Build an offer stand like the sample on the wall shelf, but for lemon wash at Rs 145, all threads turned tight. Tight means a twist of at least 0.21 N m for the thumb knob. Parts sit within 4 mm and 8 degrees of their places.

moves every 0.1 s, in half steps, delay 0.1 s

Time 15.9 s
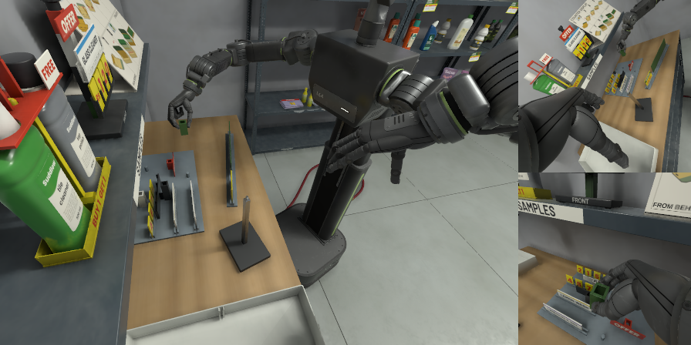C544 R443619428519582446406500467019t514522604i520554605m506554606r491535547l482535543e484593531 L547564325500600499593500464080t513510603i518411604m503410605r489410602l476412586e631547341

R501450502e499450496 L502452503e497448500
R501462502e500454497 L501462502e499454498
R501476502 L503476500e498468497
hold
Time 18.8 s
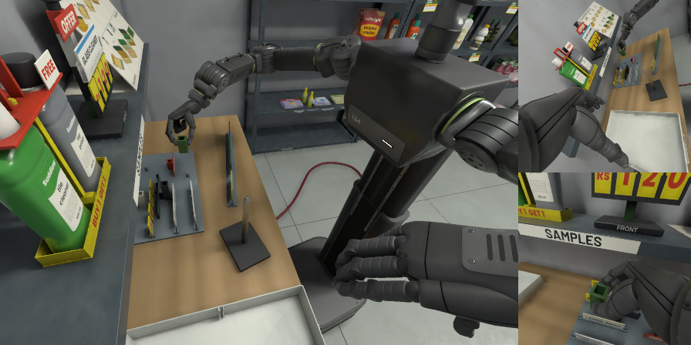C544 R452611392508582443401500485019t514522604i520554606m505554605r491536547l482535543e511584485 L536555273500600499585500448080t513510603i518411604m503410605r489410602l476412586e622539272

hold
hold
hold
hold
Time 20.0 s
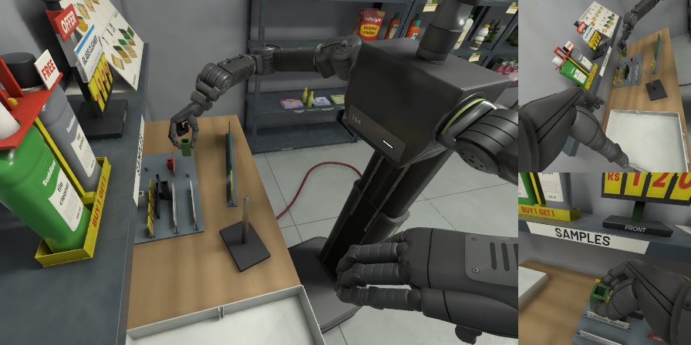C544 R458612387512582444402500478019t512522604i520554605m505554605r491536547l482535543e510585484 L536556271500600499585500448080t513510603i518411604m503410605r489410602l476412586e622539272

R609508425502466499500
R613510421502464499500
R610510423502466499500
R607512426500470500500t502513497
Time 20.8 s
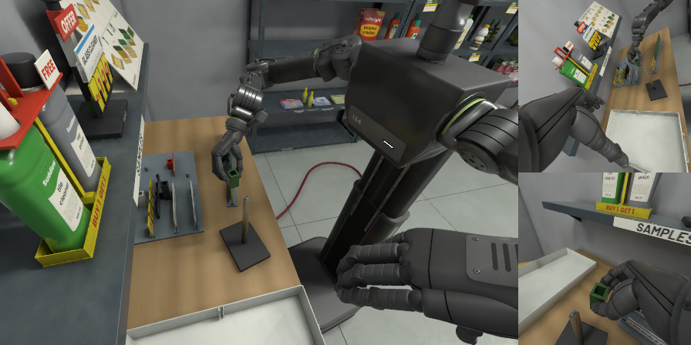C544 R493616363529583452414501449019t513522605i520554605m505554605r491536547l482535543e506595471 L536556271500600499585500448080t513510603i518411604m503410605r489410602l476412586e622539272

R550508470
R529506483
R515502493
hold
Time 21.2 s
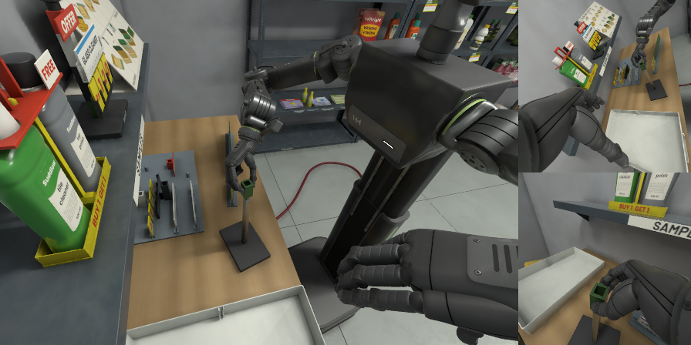C544 R499617358530582452414501449019t513522605i520554605m505554605r491536547l482535543e506598466 L536556271500600500585500448080t513510603i518411604m503410605r489410602l476412586e622539272

hold
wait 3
R499500506
hold
hold
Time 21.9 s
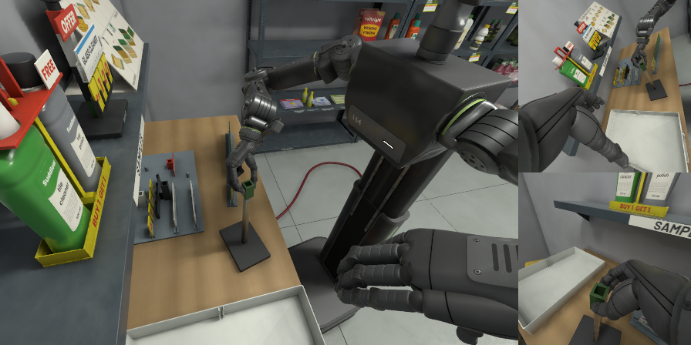C544 R499617358530582452414501448019t513522605i520554605m505554605r491536547l482535543e506598466 L536556271500600500585500448080t513510603i518411604m503410605r489410602l476412586e622539272

hold
hold
R500510503498500501500
R500522503496498501500
R501532504
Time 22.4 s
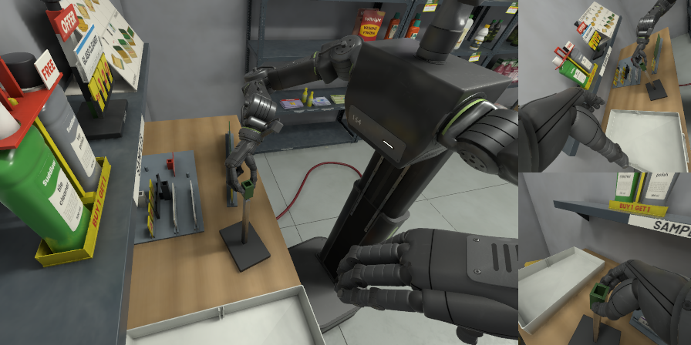C544 R499619358530582451414500448019t513522605i520554605m505554605r491536547l482535543e507599467 L536556271500600500585500448080t513510603i518411604m503410605r489410602l476412586e622539272

R502540503
R502560503
R502582503
R501600502
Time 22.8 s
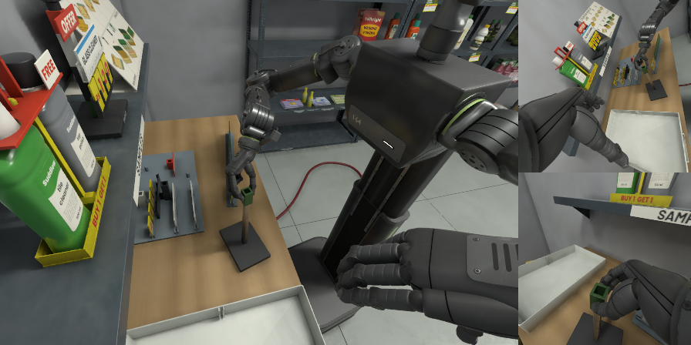C544 R499628359530581451415500448019t513522605i520554605m505554605r491536547l482535543e510603468 L536556271500600500585500448080t513510603i518411604m503410605r489410602l476412586e622539272

R500610503e528538501
R501614504e528538497
R501616504e528538494
R502616503e529540488
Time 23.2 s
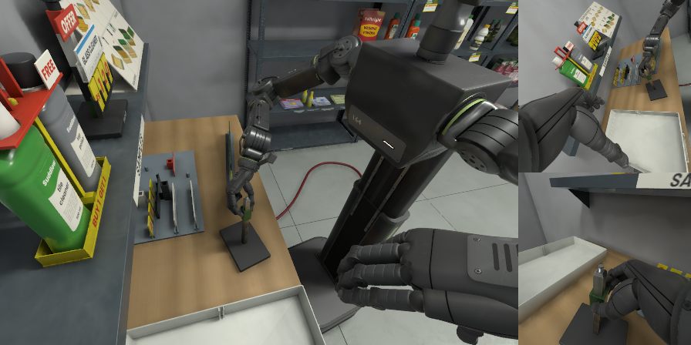C544 R499648359530581450415500448019t513522605i520554605m505554605r491536547l482535543e515609468 L536556271500600500585500448080t513510603i518411604m503410605r489410602l476412586e621539272

R502616503e531540484
R502616503i499494498m500495498e530540480
R502610503e527538477
R502590503e521530479
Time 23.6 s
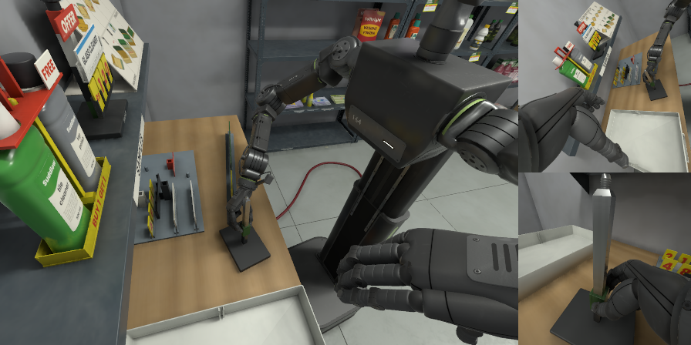C544 R499667359531581450415500447019t513522605i520554605m505554605r491536547l482535543e520616465 L536556271500600499585500448080t513510603i518411604m503410605r489410602l476412586e621539272

R501566504
R501540504
R500520503
hold
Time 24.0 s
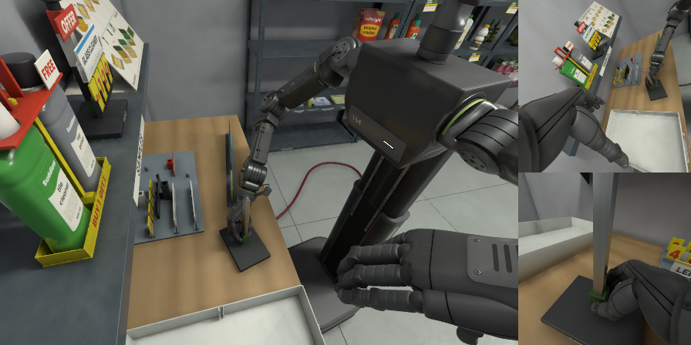C544 R499677359530581450415500448019t513522605i520554605m505554605r491536547l482535543e522619463 L536556271500600500585500448080t513510603i518411604m503410605r489410602l476412586e621539272

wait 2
R501500502t501510498i499495499m500496499
R501502502t500503500i500498500m500499500
Rt500499500i500501500m500501500
Rt500499500i500501500m500501500
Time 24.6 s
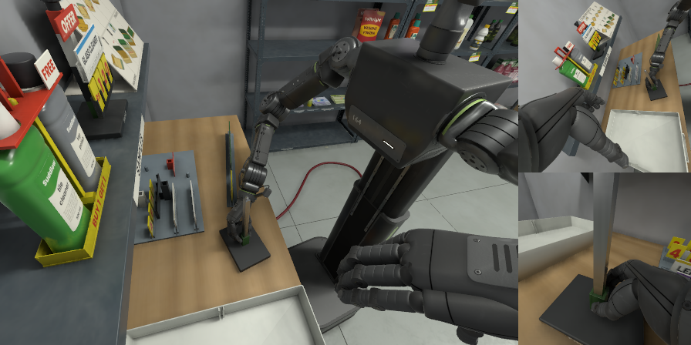C544 R499677359530581450415500448021t513521605i521555606m505555606r491536547l482535543e522619463 L536556271500600500585500448080t513510603i518411604m503410605r489410602l476412586e621539272

Rt500498500i500502500m500502500
Rt500498500i500503500m500503500
R498496507t500495500i500506500m500507500r500499501l500500501
R495492514t500491500i500511500m500511500r500500503
R481486532500502500500i500510500m500510500r500498505l501498504
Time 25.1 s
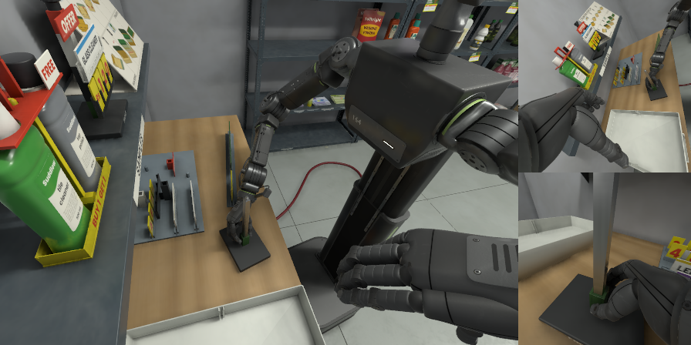C544 R499677359530581450415500448031t513517605i521560605m506560606r491536548l481535543e522619463 L536556271500600500585500448080t513510603i518411604m503410605r489410602l476412586e621539272

R469480549500506500500t499495500r500499503l500499503
R446470561503524500500r500498503l501499505
R429462565503546500500i499501500r500499503
R418456560506564501500l501499503
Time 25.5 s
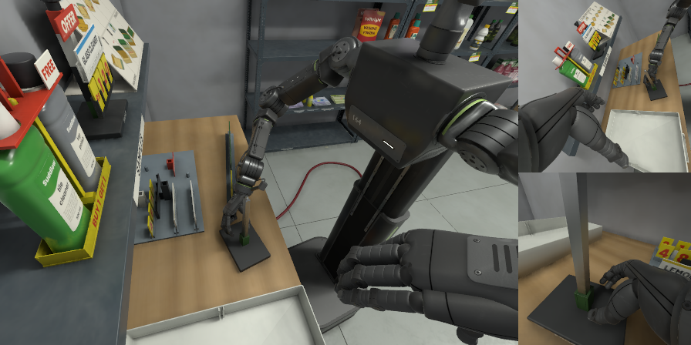C544 R492673366526582449411500454045t513510605i521568605m506568606r491534552l482533548e523616470 L536556271500600500585500448080t513510603i518411604m503410605r489410602l476412586e621539272

R411456558506572501500l500500501e530520510
R410458554507576500500r500500501l500500501e521520494
R409462552507576500500e513520480
R409464552507578500500e506520468
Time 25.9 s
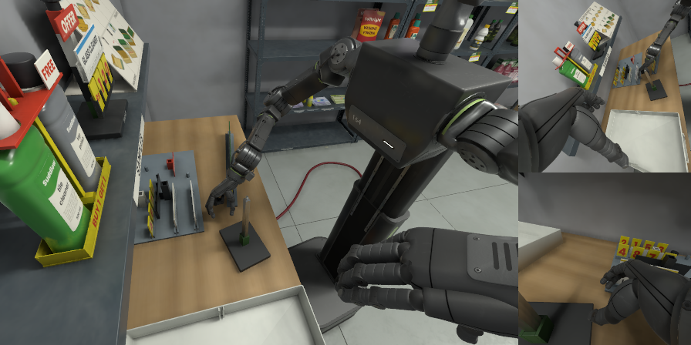C544 R477666376505584446400502493046t512510605i520568605m506568606r491533555l482533550e527619471 L536556271500600500585500448080t513510603i518411604m503410605r489410602l476412586e621539272

R409468552507578500500
R410472551507578500500
R410476551507576500500
R410480551506576498500
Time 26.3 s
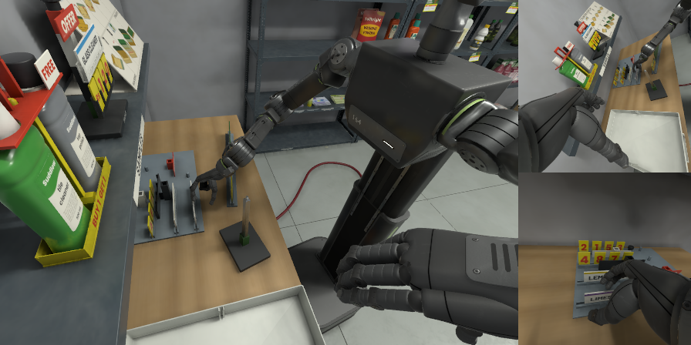C544 R460661385483586452407502537046t512510605i520568605m506569606r491533555l482533550e526622463 L536556271500600499585500448080t513510603i518411604m503410605r489410602l476412586e621539272

R409482549506576498500
R413482541506572498500e503526382
R420486541506566498500e528538348
R427496543506566495500e530524331
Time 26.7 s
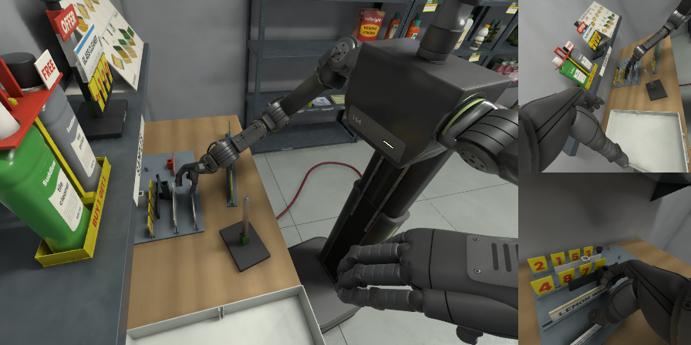C544 R444658393466587465430501572046t512510605i520568605m506569606r491534555l482533550e526626446 L536556271500600499585500448080t513510603i518411604m503410605r489410602l476412586e622539272

R428506547506570495500e497486338
R432514542506566495500e467454364
R445524530505552496500e454442400
R463528518503534498500e457450437
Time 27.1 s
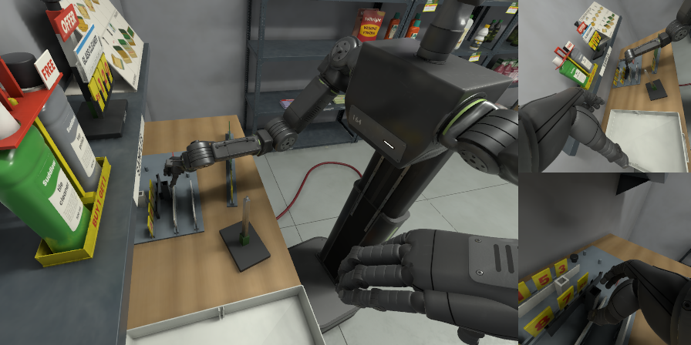C544 R431658401458589482463501593046t512510605i520568605m506569606r491534555l482533550e523622423 L536556271500600500585500448080t513510603i518411604m503410605r489410602l476412586e622539272

R480522510502520499500
hold
hold
hold
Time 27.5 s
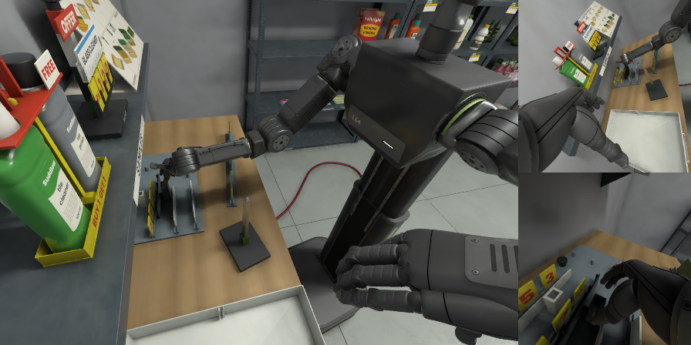C544 R427662403457590488474500597046t512510605i520568605m506569606r491534555l482533550e520618419 L536556271500600499585500448080t513510603i518411604m503410605r489410602l476412586e622539272

hold
hold
hold
R501516502t500505500i500495500m500495500
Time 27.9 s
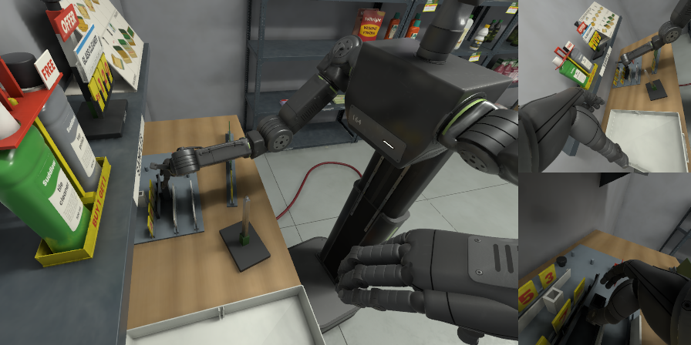C544 R427662402457590488474500597046t512510605i520568605m506569606r491534555l482533550e520618419 L536556271500600500585500448080t513510603i518411604m503410605r489410602l476412586e622539272

R502532503
R502542503502500499500i500495500m500494500
R502538503t500505500i500495500m500494500
R501528502t500505500i500494500m500494500
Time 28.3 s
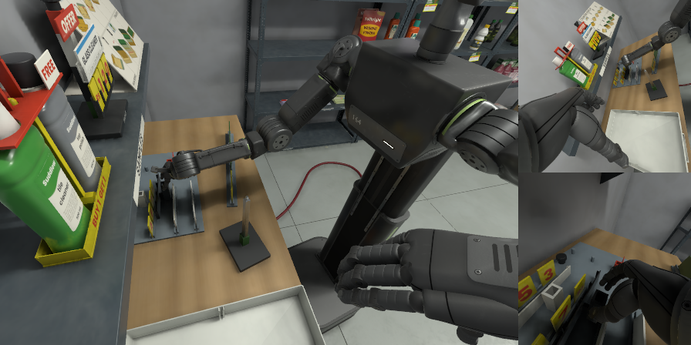C544 R427667402458590489474500597036t513515605i520563606m505563606r491534555l482533550e519616418 L536556271500600500585500448080t513510603i518411604m503410605r489410602l476412586e622539272

R501520502t500506500i500494500m500494500
Rt500506500i500494500m500494500
Rt500506500i500494500m500494500
Rt500506500i500494500m500494500
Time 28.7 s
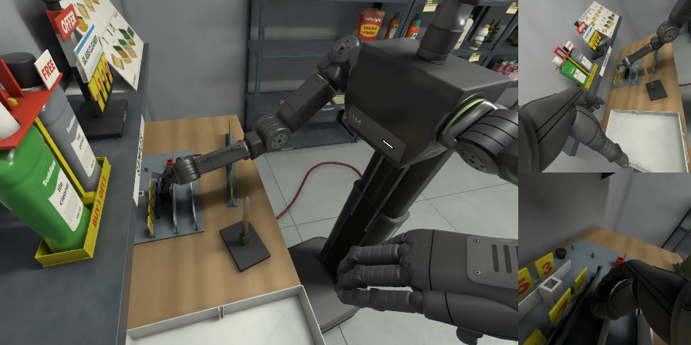C544 R427671402458590489474499597022t513521605i520556606m506556606r491534555l482533550e518615417 L536556271500600500585500448080t513510603i518411604m503410605r489410602l476412586e622539272

Rt500504499i500498499m500498499
Rt501509497i500497499m500497498r500500499l500500499
Rt501514496i499495498m499495497r500500497l500500498
R502498503t501514496i499494498m499494497l501500498
R502492503l501500498
